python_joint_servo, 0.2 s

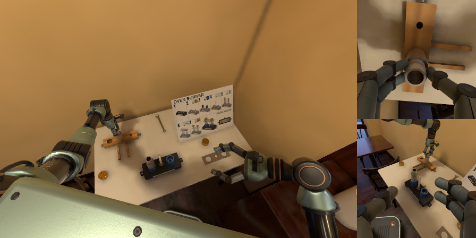R joints -15 22 136 78 -83 29, 333 -73 401, 12 88 -46, 99 -7 11, 56, tips 0 -37 146, 12 36 146, -12 35 147. L joints 27 28 47 25 -77 16, 512 498 112, 1 0 -100, -82 -57 -1, 24, tips 0 21 145, 12 -19 147, -12 -21 147. Torso joints 930. Base. Head 12 53. Camera 126 17 883, 59 13 -80, 22 -98 0
right.servo_j([-0.260, 0.388, 2.378, 1.370, -1.444, 0.511])
right.gripper.move(0.056)
right.move_thumb(0.000, -0.037, 0.146)
right.move_index(0.012, 0.036, 0.146)
right.move_middle(-0.012, 0.035, 0.147)
left.servo_j([0.473, 0.483, 0.815, 0.436, -1.350, 0.276])
left.gripper.move(0.024)
left.move_thumb(0.000, 0.021, 0.145)
left.move_index(0.012, -0.019, 0.147)
left.move_middle(-0.012, -0.021, 0.147)
torso.move(0.930)
base.move(0.000, 0.000, 0.000)
head.move(0.218, 0.925)

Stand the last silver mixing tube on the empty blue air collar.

right.move_thumb(0.000, -0.038, 0.146)
right.move_index(0.012, 0.035, 0.147)
right.move_middle(-0.012, 0.036, 0.147)
left.gripper.move(0.008)
left.move_thumb(0.000, 0.005, 0.139)
left.move_index(0.012, -0.008, 0.143)
left.move_middle(-0.012, -0.009, 0.143)
head.move(0.217, 0.925)
